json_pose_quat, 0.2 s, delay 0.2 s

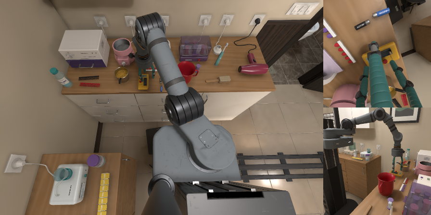R 595 259 80, 3 0 -100, -95 -31 -3, 76. Base. Camera -2 168 903, 40 -1 -92, -2 -100 0
{"arm": {"position": [0.595, 0.259, 0.080], "rotation": [0.011, -0.810, 0.587, -0.011], "gripper": 0.076}, "base": [0.000, 0.000, 0.000]}

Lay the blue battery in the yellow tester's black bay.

{"arm": {"position": [0.551, 0.183, 0.074], "rotation": [0.002, -0.973, 0.227, -0.039], "gripper": 0.045}}
